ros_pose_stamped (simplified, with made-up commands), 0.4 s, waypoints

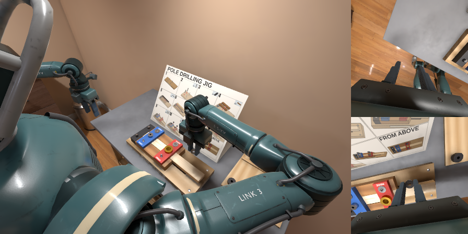R 414 -178 97, 0 -1 -100, -26 -97 1, 21. L 364 305 143, -1 0 -100, 1 -100 0, 47. Base. Camera 35 -318 618, 65 37 -66, 48 -88 -2
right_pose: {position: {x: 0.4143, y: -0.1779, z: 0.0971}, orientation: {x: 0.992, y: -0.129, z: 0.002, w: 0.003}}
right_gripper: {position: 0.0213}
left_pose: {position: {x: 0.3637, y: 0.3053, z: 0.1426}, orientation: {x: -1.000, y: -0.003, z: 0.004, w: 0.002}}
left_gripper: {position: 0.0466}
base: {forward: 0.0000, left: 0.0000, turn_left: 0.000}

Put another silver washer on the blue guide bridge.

right_pose: {position: {x: 0.3935, y: -0.0321, z: 0.1110}, orientation: {x: 0.992, y: -0.128, z: 0.001, w: 0.001}}
right_gripper: {position: 0.0002}
left_pose: {position: {x: 0.3636, y: 0.3054, z: 0.1425}, orientation: {x: -1.000, y: -0.003, z: 0.004, w: 0.002}}
base: {forward: 0.0000, left: -0.0001, turn_left: 0.000}
